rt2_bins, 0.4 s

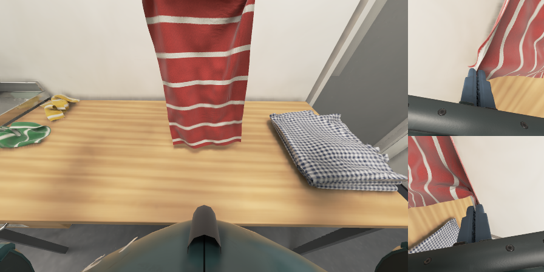R 528 -131 1320, 75 6 -66, 66 -8 75, 2. L 536 122 1312, 74 -13 -66, -67 -14 -73, 2. Base. Head 0 43. Camera 112 0 1278, 73 0 -68, 0 -100 0

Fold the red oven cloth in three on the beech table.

0 182 127 125 128 120 128 255 183 127 128 127 120 128 255 128 128 128 128 128
